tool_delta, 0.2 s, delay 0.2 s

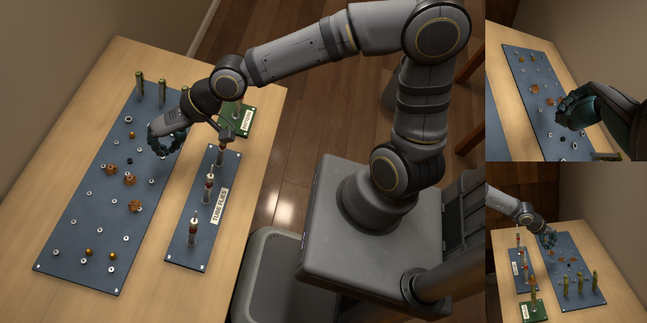R -41 691 452, -1 100 0, -98 -1 -18, 4, tips 13 30 104, 20 48 105, 5 44 105. Base. Camera 802, 14 84 53, 99 -16 0

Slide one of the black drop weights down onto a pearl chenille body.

R541451443502500500496t501506499i499496499m500498499 B500500500
